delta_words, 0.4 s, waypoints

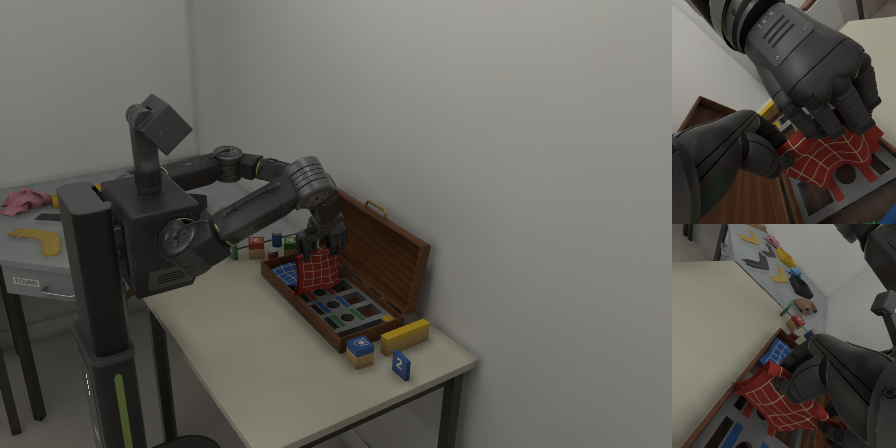R -76 877 1638, 0 100 0, -55 0 83, 2, tips 13 36 102, 17 51 105, 4 50 104, -11 47 103, -24 49 92. L -1 878 1687, -1 100 0, -55 0 84, 0, tips 14 -36 103, 17 -49 105, 3 -49 105, -11 -45 102, -23 -46 92. Base. Camera 1048, 1 42 91, 100 -2 0

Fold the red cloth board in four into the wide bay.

R right 40 down 17 away 3 tipaway 0 close 2t501509496i500492497m500497499r500499500l500500500 L right 39 down 16 away 2 tipaway 0 close 1t501488495i500509497m500503499r500501500l500500500 B500500500
